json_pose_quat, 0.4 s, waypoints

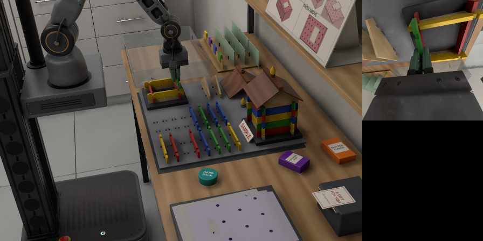R 435 -60 87, 1 0 -100, -100 -1 -1, 5. Base. Camera 224 -1614 890, 12 84 -53, 98 -18 -7
{"arm": {"position": [0.435, -0.060, 0.087], "rotation": [0.001, -0.712, 0.702, -0.003], "gripper": 0.005}, "base": [0.000, 0.000, 0.000]}

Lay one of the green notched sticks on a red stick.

{"arm": {"position": [0.435, -0.060, 0.083], "rotation": [0.001, -0.712, 0.702, -0.004], "gripper": 0.000}}
